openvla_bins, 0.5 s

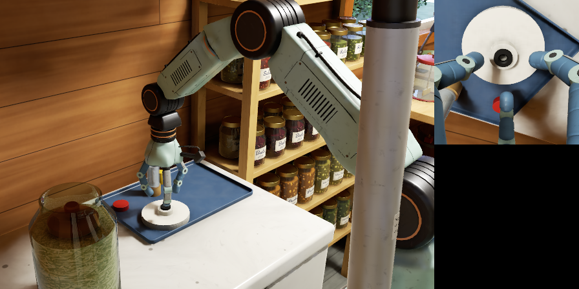R -131 120 1247, -4 91 42, -72 27 -64, 56, tips 0 -36 146, 31 18 147, -31 18 146. Base. Camera 1562, 3 -91 -42

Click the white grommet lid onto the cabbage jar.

129 133 134 128 128 128 100 128 128 128 128 128 128 128 128 128 128 128 128
